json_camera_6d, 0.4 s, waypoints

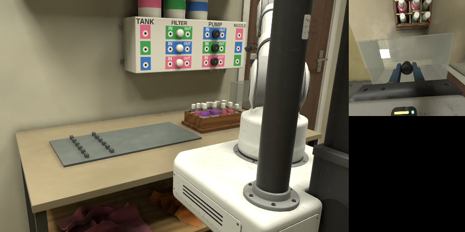R 397 -163 1349, -1 97 26, -53 -22 82, 29. Base. Camera 382, 2 -96 -26
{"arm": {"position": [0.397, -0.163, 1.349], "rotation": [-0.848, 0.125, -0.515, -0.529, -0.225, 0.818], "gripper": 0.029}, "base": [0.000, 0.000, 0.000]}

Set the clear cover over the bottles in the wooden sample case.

{"arm": {"position": [0.334, -0.206, 1.310], "rotation": [-0.580, 0.206, -0.788, -0.814, -0.159, 0.558], "gripper": 0.001}, "base": [0.000, 0.000, 0.000]}
